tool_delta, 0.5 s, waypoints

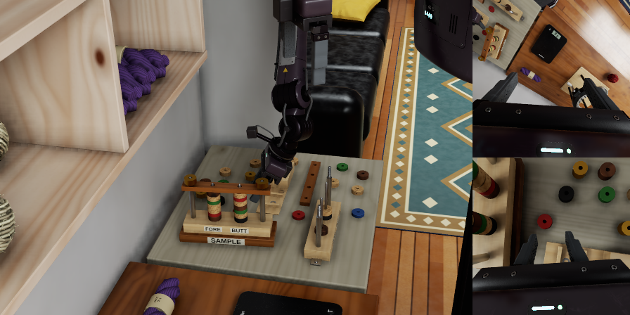R 11 956 1462, -49 87 1, 2 0 100, 46. L 90 427 1024, 0 100 0, 30 0 -95, 110. Base. Camera 1014, -2 50 86, 100 4 0

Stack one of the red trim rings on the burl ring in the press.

R532488525502500497500 L500501500500500500500 B500500500
